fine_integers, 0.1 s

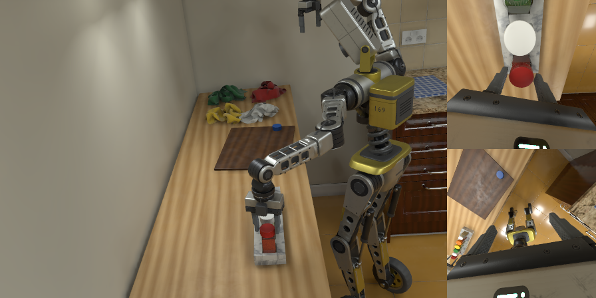R 391 -103 518, 0 0 -100, 0 -100 0, 110. L -67 762 119, -1 0 -100, -89 -45 0, 56. Base. Camera -858 1551 974, 69 -57 -45, -68 -72 -13
39089,-10337,51798,-31405,30,-15,11000,-6698,76217,11897,-26757,16454,101,5558,0,0,0

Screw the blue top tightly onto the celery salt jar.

39110,-10344,51808,-31401,32,-15,11000,-5915,75605,14280,-26862,16275,106,6458,1,-2,-1
